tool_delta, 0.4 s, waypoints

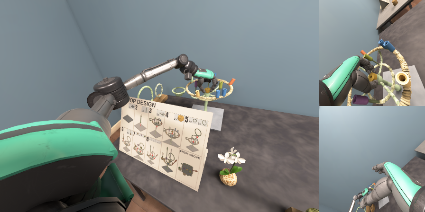R 432 -14 0, -58 -4 81, 81 5 58, 96, tips 15 -12 123, 21 106 124, 4 106 125, -13 107 122, -28 104 102. L 215 321 550, 21 97 14, -98 20 9, 21, tips 16 -27 124, 23 -61 124, 6 -65 125, -10 -43 56, -22 -42 51. Base. Head 48 28. Camera 521, -9 57 81, 99 15 0

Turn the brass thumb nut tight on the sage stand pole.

R500500500500500500500 L498499500494493464504t500503500i500497500m500497500r500500500l501501501 B500500501 E500500
